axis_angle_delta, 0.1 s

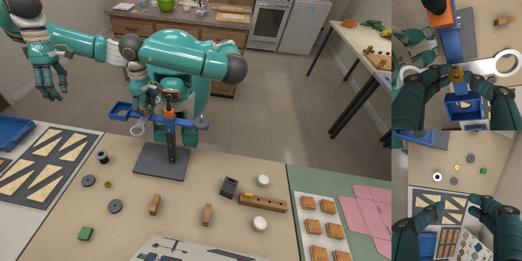R 340 -345 428, 21 0 -98, 98 1 21, 38, tips 0 -28 145, 12 27 147, -12 27 147. L 311 -99 326, -4 1 -100, 88 -48 -4, 17, tips 0 18 144, 12 -14 147, -12 -16 146. Base. Camera 870 26 805, -68 8 -73, 7 100 4

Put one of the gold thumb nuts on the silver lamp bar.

right position: 0.0 0.0 0.0; gripper: 3.9; thumb: 0.0 0.0 0.1; index: 0.0 0.0 0.0; middle: 0.0 0.0 0.0
left position: 0.0 -0.1 0.1; rotation: -0.01 -0.01 -1.00 28.5; gripper: 0.2; thumb: 0.0 -1.5 -0.6; index: 0.0 1.2 -0.5; middle: 0.0 1.2 -0.5
base: 0.0 0.0 0.0
